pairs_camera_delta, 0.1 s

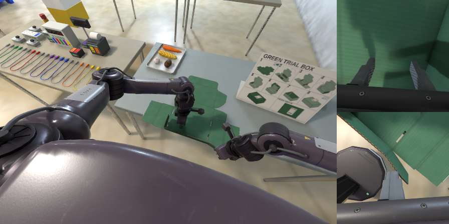R 243 177 599, -9 29 95, 90 -38 20, 0. L 85 58 749, 4 51 86, -27 83 -48, 63. Base. Camera 1507, 0 -50 -87

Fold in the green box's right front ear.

R: position x=-1 y=+32 z=+17 rotation rx=+0.0 ry=+0.7 rz=+1.3 | L: position x=+7 y=+10 z=+3 rotation rx=+0.0 ry=+2.6 rz=+3.7 grip=+22 | base forward=+0 left=+0 turn_left=+0.0
